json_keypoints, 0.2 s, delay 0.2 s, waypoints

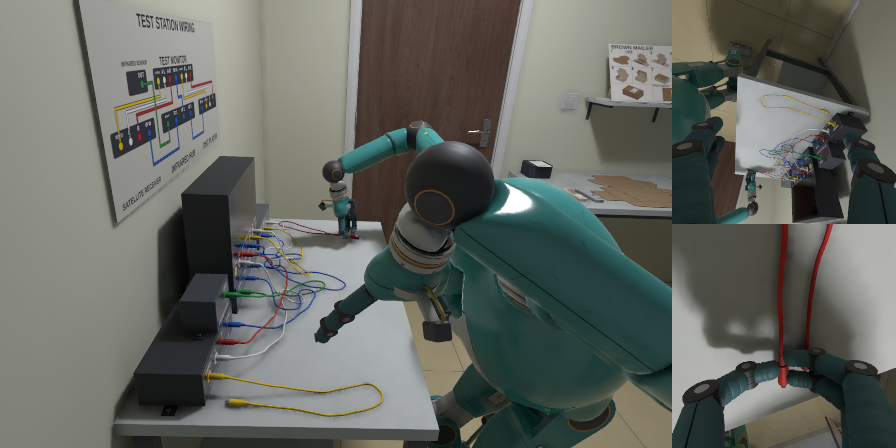R 356 -496 23, -27 -6 -96, -29 -95 14, 4, tips 0 -13 130, 12 8 130, -12 10 131. L 350 386 299, 12 -41 -90, 96 26 1, 126, tips 0 75 145, 12 -74 147, -12 -74 147. Base. Camera 418 820 613, -1 -92 -38, -100 0 4
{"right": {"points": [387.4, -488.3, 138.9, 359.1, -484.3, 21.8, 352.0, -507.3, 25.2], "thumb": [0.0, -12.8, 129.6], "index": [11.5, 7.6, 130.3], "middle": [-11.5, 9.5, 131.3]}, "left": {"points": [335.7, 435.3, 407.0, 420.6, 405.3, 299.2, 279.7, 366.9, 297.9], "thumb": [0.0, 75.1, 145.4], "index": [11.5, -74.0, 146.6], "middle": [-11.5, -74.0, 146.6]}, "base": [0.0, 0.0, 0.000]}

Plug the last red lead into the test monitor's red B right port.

{"right": {"points": [403.3, -456.6, 168.6, 375.0, -465.8, 52.0, 375.9, -485.6, 55.0], "thumb": [0.0, -2.8, 123.6], "index": [11.5, 1.5, 127.0], "middle": [-11.5, 0.6, 126.6]}, "left": {"points": [336.8, 435.7, 407.2, 421.7, 405.6, 299.3, 280.7, 367.2, 298.1]}}
